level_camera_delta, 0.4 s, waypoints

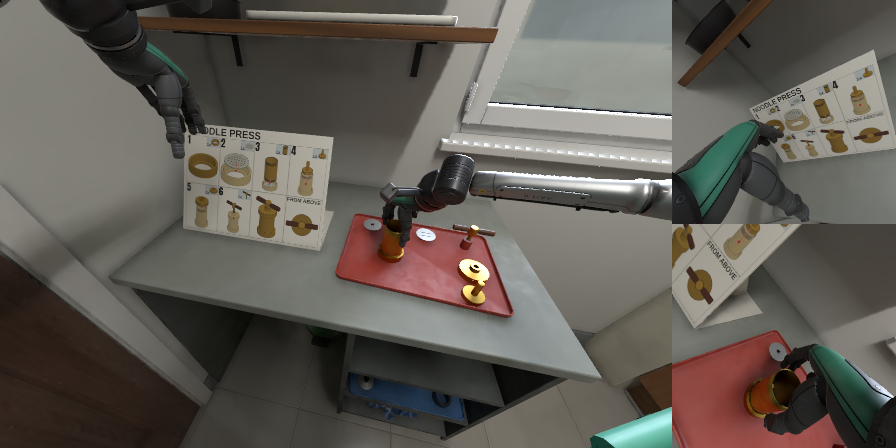R 162 362 430, 0 100 0, -21 0 98, 71, tips 15 4 124, 24 89 126, 6 89 126, -10 40 66, -21 39 59. L -244 132 385, 0 100 0, 21 0 -98, 96, tips 15 12 123, 21 -106 124, 4 -106 125, -13 -107 122, -28 -104 102. Base. Camera 451, 2 63 78, 100 -3 0

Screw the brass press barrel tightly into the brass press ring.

R501500502501481500499t500500500i500500500m500500500r500500500l501500499 L500501500 B500500500
